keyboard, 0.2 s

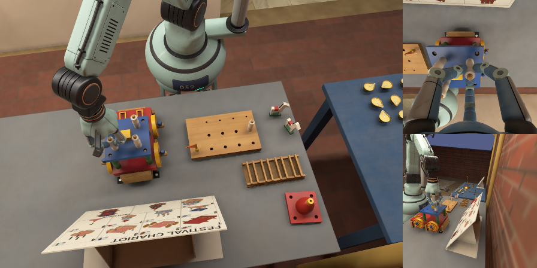R -262 752 368, 0 100 -1, -93 0 36, 12, tips 0 -14 146, 13 7 146, -11 7 146. Base. Camera 968, -1 89 46, 100 1 0

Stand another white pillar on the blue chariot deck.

> f3 x12 thumb 0 -1 2 index 0 -1 -1 middle -1 -1 0
